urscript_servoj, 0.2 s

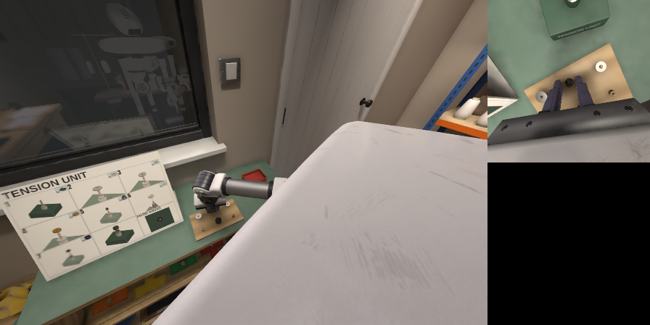R joints 102 95 -99 125 -107 72 -115, 589 -298 36, 23 -19 -95, -62 -79 0, 27. Torso joints 606. Base. Camera 225 -66 609, 50 -60 -62, -76 -64 0
servoj([1.7889, 1.6661, -1.7283, 2.1866, -1.8667, 1.2496, -2.0126])
rq_move(194)
set_torso([0.606])
set_base([0.000, 0.000, 0.0000])

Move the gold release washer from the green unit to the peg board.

servoj([1.7913, 1.6800, -1.7066, 2.1866, -1.8412, 1.2577, -2.0199])
set_base([0.000, 0.000, 0.0003])
